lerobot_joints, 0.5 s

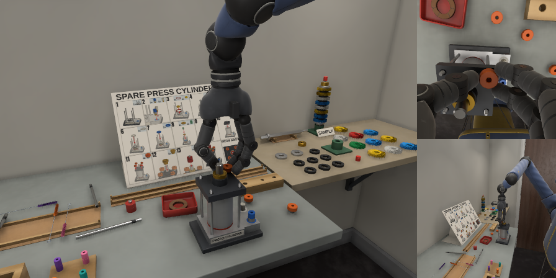R joints 146 14 -114 118 -55 44 -71, 549 63 957, 0 0 -100, -5 -100 0, 17, tips 0 -21 176, 15 19 178, -15 18 178. Torso joints 386. Base. Camera 56 308 1234, 86 -36 -36, -39 -92 -2
{"j1.pos": 146.0, "j2.pos": 14.3, "j3.pos": -114.0, "j4.pos": 118.2, "j5.pos": -55.5, "j6.pos": 43.6, "j7.pos": -71.3, "grip.pos": 11, "thumb_x.pos": 0.0, "thumb_y.pos": -21.1, "thumb_z.pos": 176.2, "index_x.pos": 15.2, "index_y.pos": 19.4, "index_z.pos": 178.1, "middle_x.pos": -15.2, "middle_y.pos": 17.8, "middle_z.pos": 177.9, "t1.pos": 386.2, "forward.pos": 0.0, "left.pos": 0.0, "turn_left.pos": 0.0}

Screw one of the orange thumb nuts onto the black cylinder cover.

{"j1.pos": 142.3, "j2.pos": 15.6, "j3.pos": -109.5, "j4.pos": 117.4, "j5.pos": -61.6, "j6.pos": 42.4, "j7.pos": -20.5, "grip.pos": 0, "thumb_x.pos": 0.0, "thumb_y.pos": -7.3, "thumb_z.pos": 170.8, "index_x.pos": 15.2, "index_y.pos": 6.5, "index_z.pos": 173.9, "middle_x.pos": -15.2, "middle_y.pos": 7.2, "middle_z.pos": 173.8, "t1.pos": 384.5, "forward.pos": 0.0, "left.pos": 0.0, "turn_left.pos": 0.0}
